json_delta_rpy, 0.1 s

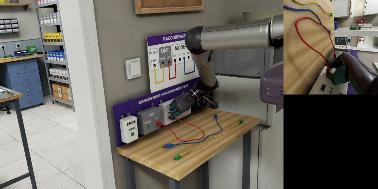R 641 -47 63, 73 11 -68, -17 98 -2, 0, tips 18 38 123, 16 60 125, 6 45 62, -10 43 56, -22 42 51. Base. Camera -171 893 522, 71 -65 -26, -69 -72 -8

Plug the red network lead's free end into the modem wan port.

{"arm": {"position": {"x": -0.4, "y": -0.4, "z": 0.0}}}
